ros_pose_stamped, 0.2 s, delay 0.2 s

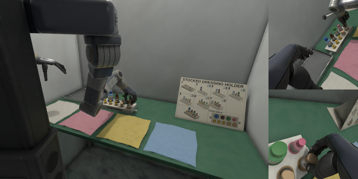R 497 -305 77, -2 7 -100, 26 -96 -7, 17, tips 15 30 124, 24 62 125, 7 62 125, -10 40 65, -21 39 59. L 432 173 288, 16 -21 -97, -60 76 -26, 96, tips 15 12 123, 21 -106 124, 4 -106 125, -13 -107 122, -28 -104 102. Base. Camera -436 -315 541, 93 -2 -36, -1 -100 3
right_pose: {position: {x: 0.4966, y: -0.3049, z: 0.0766}, orientation: {x: -0.991, y: -0.129, z: 0.005, w: 0.036}}
right_gripper: {position: 0.0170}
right_thumb: {thumb_x: 0.0154, thumb_y: 0.0297, thumb_z: 0.1244}
right_index: {index_x: 0.0236, index_y: 0.0618, index_z: 0.1254}
right_middle: {middle_x: 0.0068, middle_y: 0.0618, middle_z: 0.1251}
right_ring: {ring_x: -0.0097, ring_y: 0.0400, ring_z: 0.0646}
right_little: {little_x: -0.0212, little_y: 0.0391, little_z: 0.0587}
left_pose: {position: {x: 0.4322, y: 0.1735, z: 0.2885}, orientation: {x: -0.324, y: 0.937, z: -0.124, w: 0.041}}
left_gripper: {position: 0.0960}
left_thumb: {thumb_x: 0.0151, thumb_y: 0.0120, thumb_z: 0.1231}
left_index: {index_x: 0.0211, index_y: -0.1057, index_z: 0.1242}
left_middle: {middle_x: 0.0040, middle_y: -0.1062, middle_z: 0.1253}
left_ring: {ring_x: -0.0125, ring_y: -0.1069, ring_z: 0.1215}
left_little: {little_x: -0.0281, little_y: -0.1044, little_z: 0.1022}
base: {forward: 0.0000, left: 0.0000, turn_left: 0.000}

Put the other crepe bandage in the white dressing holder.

right_pose: {position: {x: 0.4967, y: -0.3043, z: 0.0733}, orientation: {x: -0.991, y: -0.130, z: 0.005, w: 0.035}}
right_gripper: {position: 0.0143}
right_thumb: {thumb_x: 0.0153, thumb_y: 0.0316, thumb_z: 0.1239}
right_index: {index_x: 0.0231, index_y: 0.0609, index_z: 0.1248}
right_middle: {middle_x: 0.0067, middle_y: 0.0614, middle_z: 0.1253}
right_ring: {ring_x: -0.0098, ring_y: 0.0400, ring_z: 0.0646}
right_little: {little_x: -0.0210, little_y: 0.0391, little_z: 0.0588}
left_pose: {position: {x: 0.4322, y: 0.1735, z: 0.2885}, orientation: {x: -0.324, y: 0.937, z: -0.123, w: 0.041}}
base: {forward: 0.0000, left: -0.0001, turn_left: 0.000}
